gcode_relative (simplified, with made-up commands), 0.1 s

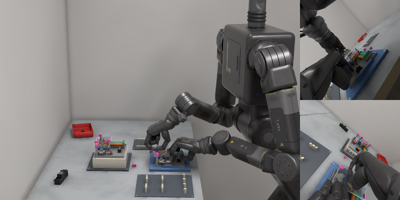R 336 -82 57, 7 0 -100, 98 -17 7, 0, tips 17 40 105, 19 53 107, 7 44 64, -10 42 57, -22 41 52. L 266 -62 29, 52 -25 -82, -64 53 -56, 0, tips 21 -44 80, 18 -47 124, 6 -44 74, -10 -40 66, -22 -39 59. Base. Camera 614 1689 762, -14 -95 -27, -99 14 0

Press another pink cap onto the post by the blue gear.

T1 G91 G1 X-0.4 Y-0.2 Z0.4 A0.0 B0.0 C0.3 S0.0
T1 M100 (thumb) 1.0 8.0 -6.1
T1 M100 (index) 1.6 -7.0 -6.0
